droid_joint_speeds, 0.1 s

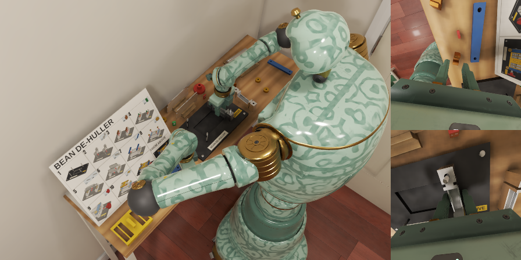R joints 64 24 -93 97 89 -95 106, 385 -72 29, 0 0 -100, 0 -100 0, 30. L joints 74 60 -110 127 82 -80 161, 297 250 55, -1 -1 -100, 89 -45 -1, 29. Torso joints 433. Base. Camera -138 708 1286, 36 -42 -83, -76 -65 0

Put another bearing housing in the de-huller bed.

[0.18, 0.05, 0.02, 0.21, 0.23, -0.17, 0.17, 0.73, 0.00, 0.00, 0.00, 0.00, 0.00, 0.00, 0.00, 0.74, 0.000, 0.000, 0.000, 0.00]
